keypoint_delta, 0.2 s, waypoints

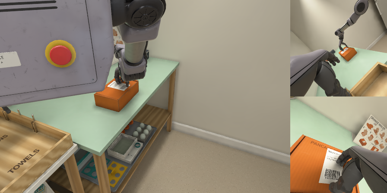R -137 592 1083, 7 99 -8, -70 11 71, 58, tips 15 7 124, 24 80 125, 5 80 125, -14 79 121, -35 79 109. L -516 467 708, 21 94 27, -58 34 -74, 90, tips 15 6 124, 25 -99 125, 5 -99 125, -15 -99 122, -39 -97 106. Base. Camera 1430, 0 53 84, 100 1 0

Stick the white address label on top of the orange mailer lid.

R501499497500498499509501489t500506501i500498500m500499500r500500500l500500500 L500500500t500500500i500501500m500500500r500500500l500500500 B500500500
